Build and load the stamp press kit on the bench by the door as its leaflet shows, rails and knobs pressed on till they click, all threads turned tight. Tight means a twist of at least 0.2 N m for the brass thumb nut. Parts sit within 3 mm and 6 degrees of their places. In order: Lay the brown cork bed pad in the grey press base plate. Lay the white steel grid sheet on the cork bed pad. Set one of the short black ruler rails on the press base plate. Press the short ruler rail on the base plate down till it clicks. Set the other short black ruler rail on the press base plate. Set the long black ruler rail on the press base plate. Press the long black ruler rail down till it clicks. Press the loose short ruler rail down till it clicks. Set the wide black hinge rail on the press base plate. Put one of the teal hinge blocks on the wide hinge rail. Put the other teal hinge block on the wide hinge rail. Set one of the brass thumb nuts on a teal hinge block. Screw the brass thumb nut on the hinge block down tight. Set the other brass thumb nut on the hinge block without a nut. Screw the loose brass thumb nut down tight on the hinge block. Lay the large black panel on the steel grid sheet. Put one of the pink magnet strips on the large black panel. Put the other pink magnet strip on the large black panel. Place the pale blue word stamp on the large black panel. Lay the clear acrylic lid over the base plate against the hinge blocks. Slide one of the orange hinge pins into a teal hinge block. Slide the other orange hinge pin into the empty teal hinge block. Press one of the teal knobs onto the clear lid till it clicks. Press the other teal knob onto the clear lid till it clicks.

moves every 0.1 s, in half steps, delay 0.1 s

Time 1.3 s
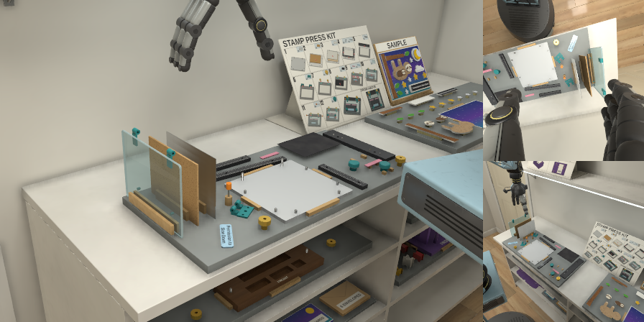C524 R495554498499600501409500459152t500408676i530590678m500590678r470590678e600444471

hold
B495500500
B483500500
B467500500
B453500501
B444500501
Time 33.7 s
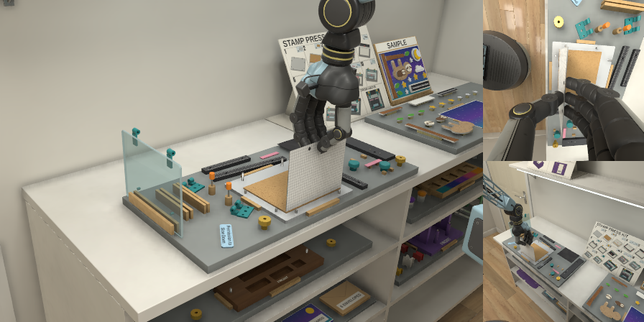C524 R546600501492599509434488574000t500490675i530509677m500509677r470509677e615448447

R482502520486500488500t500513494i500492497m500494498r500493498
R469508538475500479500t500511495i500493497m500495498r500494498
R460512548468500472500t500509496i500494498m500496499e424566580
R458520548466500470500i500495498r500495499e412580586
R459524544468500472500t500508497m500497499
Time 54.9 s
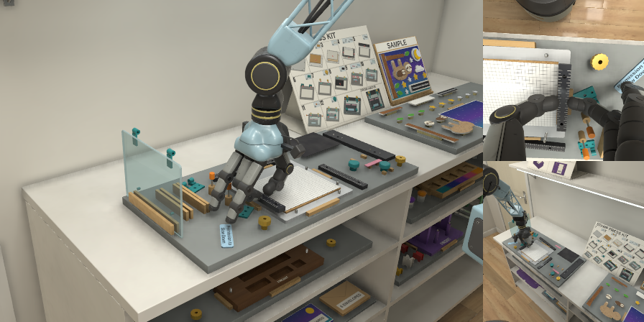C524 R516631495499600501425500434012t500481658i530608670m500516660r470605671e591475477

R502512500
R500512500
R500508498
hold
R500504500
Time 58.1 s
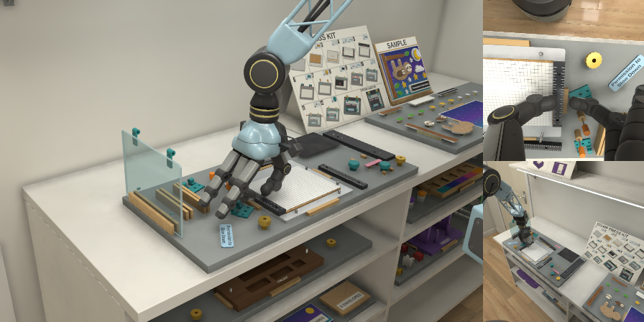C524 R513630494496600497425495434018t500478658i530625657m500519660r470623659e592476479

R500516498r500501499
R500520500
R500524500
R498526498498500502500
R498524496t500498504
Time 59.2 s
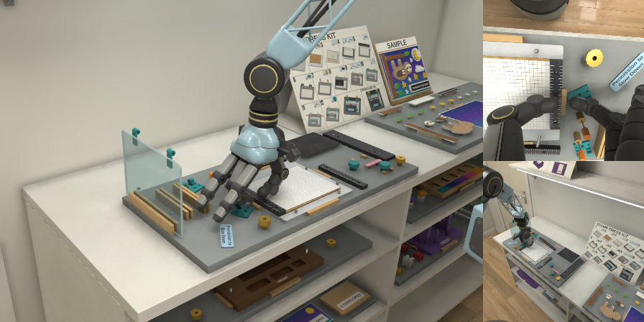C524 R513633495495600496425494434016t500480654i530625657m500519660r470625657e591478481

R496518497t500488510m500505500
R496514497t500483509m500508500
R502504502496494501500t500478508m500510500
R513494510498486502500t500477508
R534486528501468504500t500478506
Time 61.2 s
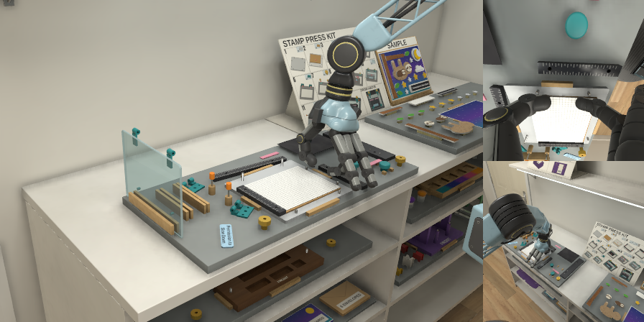C524 R553630530487598489565500424040t500467658i530625657m500530660r470625657e649490515

hold
hold
hold
R502506500
R502510502
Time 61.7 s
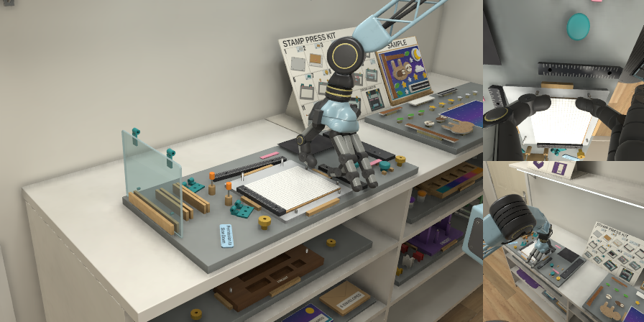C524 R553631530487599489566500425040t500467658i530625657m500530660r470625657e649490515

R502512502502500502500
R500512502
R502508500
hold
hold
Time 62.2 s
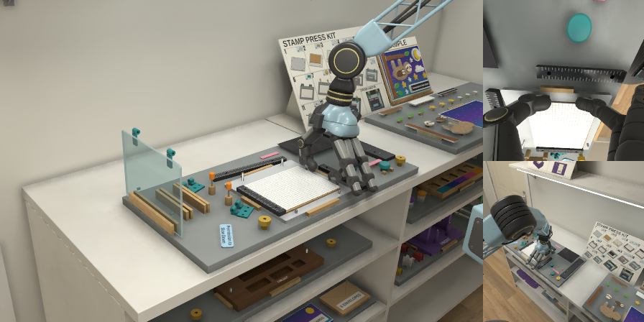C524 R554634530486599489566501425040t500467658i530625657m500530660r470625657e649491516

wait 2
R500504500
R500506500
R500508500
R500500500
hold
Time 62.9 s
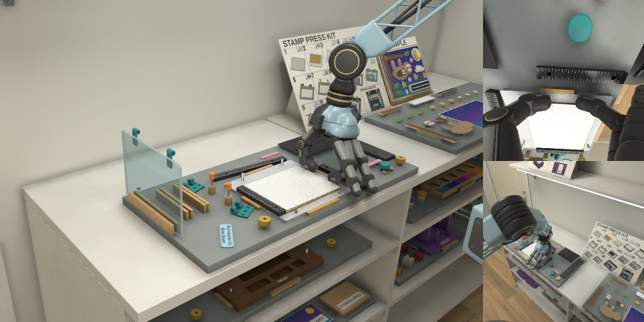C524 R554634530486599490566502425040t500467658i530625657m500530660r470625657e648491516

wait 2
R500500500
hold
R500498500
R500496502498500498500
hold
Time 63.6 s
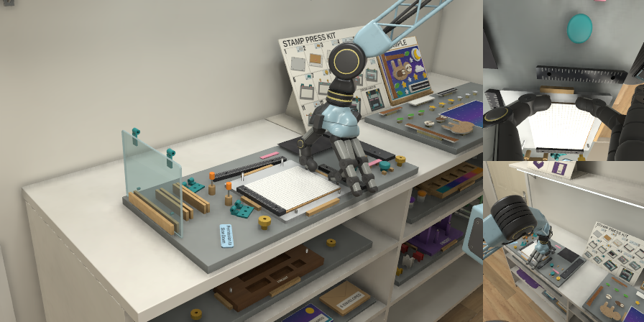C524 R554634530486599490566501425040t500467658i530625657m500530660r470625657e649491516

R500498498
R497500494
R495500495
R496500497
R496500497
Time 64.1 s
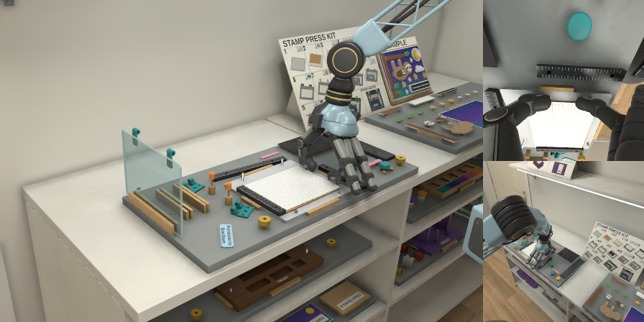C524 R553633530487599489566500425040t500467658i530625657m500530660r470625657e648491516

hold
R498500498
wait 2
R500500498
R498500498
R498500496
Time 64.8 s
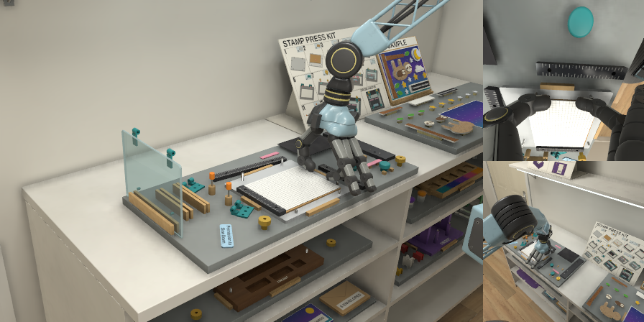C524 R552633529487599489566500425040t500467658i530625657m500530660r470625657e648491516

R498500496
R498500498
hold
hold
hold
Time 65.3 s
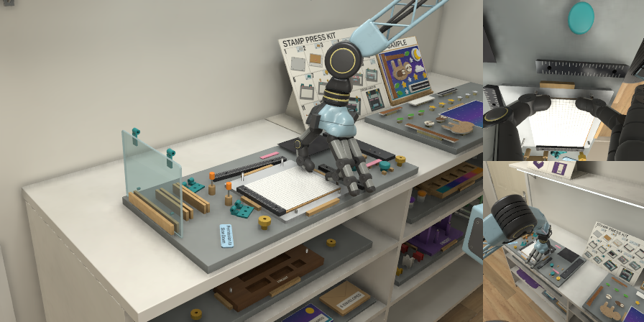C524 R552633529487599489566500425040t500467658i530625657m500530660r470625657e647491516

hold
hold
R500500498
hold
R498500496
hold
R498500498
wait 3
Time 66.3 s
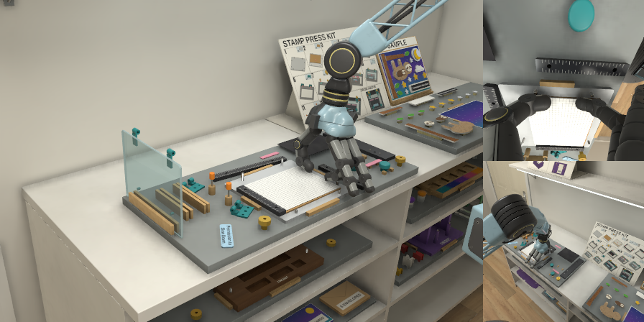C524 R551633528487599489566500425040t500467658i530625657m500530660r470625657e646491516

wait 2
R498500498m500501500
hold
R496500497
hold
R498500496
hold
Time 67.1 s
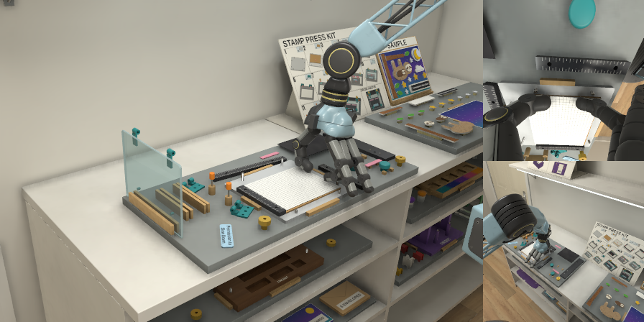C524 R551633528487599489566500425040t500467658i530625657m500531660r470625657e646491515

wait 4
Rt500497500m500504500
R500500502t500492505m500508505
R502494502t500486510m500513510
R504488503t500482514m500518517
R506478503502500498500t500482514m500521518
R511472505t500484510m500524514
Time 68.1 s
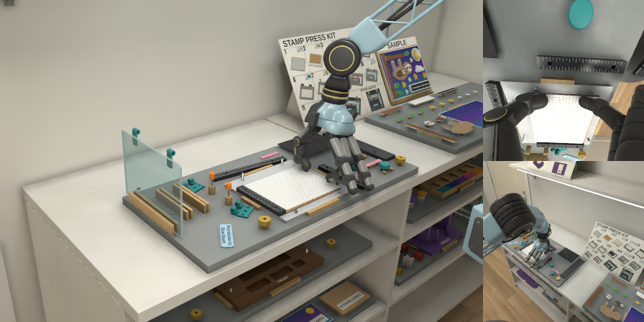C524 R551631528487599489566500425056t500459665i530625657m500539668r470625657e647490515

R523470505505500495500t500489505m500524508
R539466509509502491500t500492502m500516501
R550470516513502488500t500492500m500504497
R555482517512500486500t500492499m500502496
R551494518510500487500t500490500m500504497
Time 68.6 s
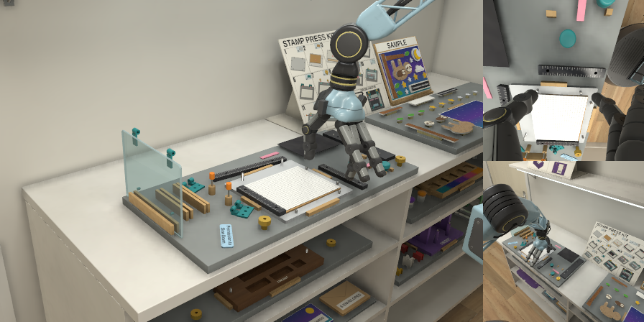C524 R558623530493600495565501424104t500439676i530625657m500566681r470625657e649481508

R538498513509500489500t500489500m500508499
R521500507505500493500t500487500m500510500
R510502503t500487500m500511500
Rt500488500m500511500
Rt500491500m500510499
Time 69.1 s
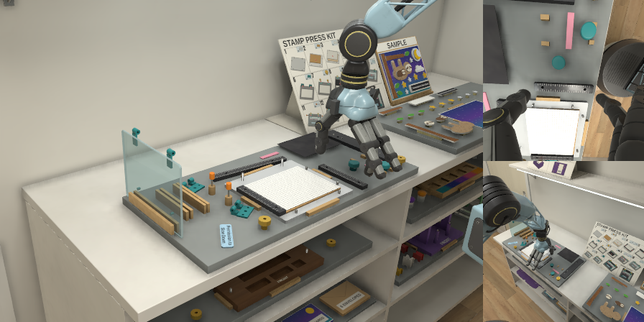C524 R567623533500600501566501425128t500423676i530625657m500575678r470625657e648477504

R498502500t500492500m500506500
Rt500495500m500503500
R500502500t500498500
hold
R500502500
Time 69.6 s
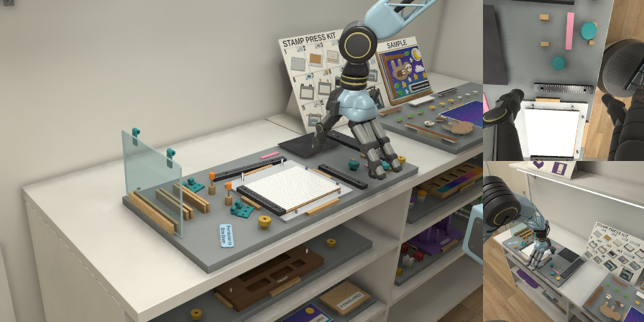C524 R567623533500600501566500425149t500413676i530625657m500585678r470625657e648477505

R500502500
R500502500
hold
R500502500
hold
R500502500
